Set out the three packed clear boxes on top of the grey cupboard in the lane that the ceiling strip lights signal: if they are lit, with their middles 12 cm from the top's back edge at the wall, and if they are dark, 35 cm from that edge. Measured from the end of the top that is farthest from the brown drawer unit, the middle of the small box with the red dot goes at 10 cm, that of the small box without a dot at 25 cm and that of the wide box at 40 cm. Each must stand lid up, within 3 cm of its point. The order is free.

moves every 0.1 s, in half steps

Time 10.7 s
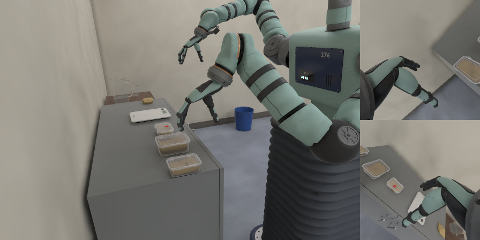C521 R511530519500600500404500472081t513490603i518589604m503590605e599472558 L510554388500600500596500528080t513510603i518411604m503410605e577554354

R504496498 L504496498
Rt500499500i500502500
Rt500493497i500508496m500505498
Rt499487493i500515491m500512493
Rt500483489i500518488m500516490
Rt499486489i500516489m500515489
Rt499491492i500512490m500511491
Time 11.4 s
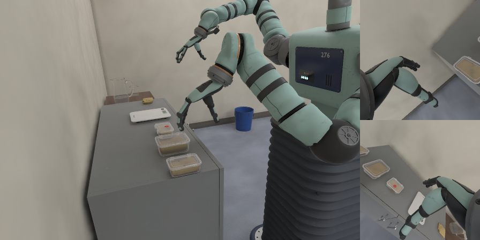C521 R512530519500600500404500472081t512473593i518604596m503605596e599472558 L510554387500600500596500528080t513510603i518411604m503410605e577554354

Ri500508492
Rt501498498i500506494
Ri500504495
Ri500503496
R499498501i501502496
R492504506496504502500e488518513
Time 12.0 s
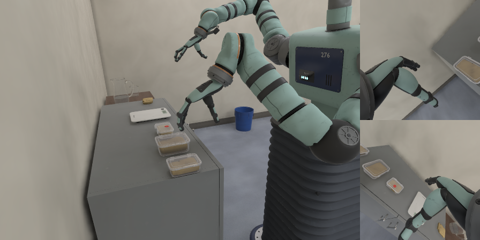C521 R511530519500600500404500472081t513469589i517611591m503611591e599473558 L510554387500600500596500528080t513510603i518411604m503410605e577554354

R480512514489508501500e479538527
R464524516483510501500i500499499e463558536
R450544509482510500500i500498501e443574537
R438560488484508497500e421582526
R431568460488504495500e401582509 L501498499
